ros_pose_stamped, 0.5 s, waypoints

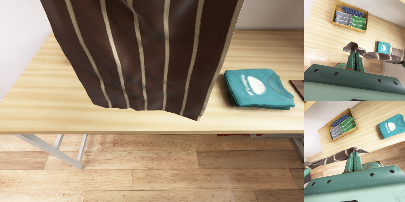R 383 -90 1253, 53 13 -84, -11 -97 -22, 2. L 386 126 1255, 53 -13 -84, -3 -99 13, 3. Base. Head 0 54. Camera 195 1 1236, 58 0 -81, 0 -100 0
right_pose: {position: {x: 0.3832, y: -0.0897, z: 1.2527}, orientation: {x: -0.956, y: 0.081, z: -0.267, w: 0.091}}
right_gripper: {position: 0.0023}
left_pose: {position: {x: 0.3863, y: 0.1263, z: 1.2555}, orientation: {x: 0.959, y: 0.006, z: 0.273, w: 0.068}}
left_gripper: {position: 0.0027}
base: {forward: 0.0000, left: 0.0000, turn_left: 0.000}
head: {pan: 0.000, tilt: 0.949}

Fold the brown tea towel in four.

right_pose: {position: {x: 0.3839, y: -0.0907, z: 1.2524}, orientation: {x: -0.956, y: 0.081, z: -0.267, w: 0.091}}
right_gripper: {position: 0.0054}
left_pose: {position: {x: 0.3869, y: 0.1253, z: 1.2554}, orientation: {x: 0.961, y: 0.004, z: 0.268, w: 0.068}}
left_gripper: {position: 0.0045}
base: {forward: -0.0107, left: 0.0357, turn_left: 0.000}
head: {pan: 0.000, tilt: 0.943}
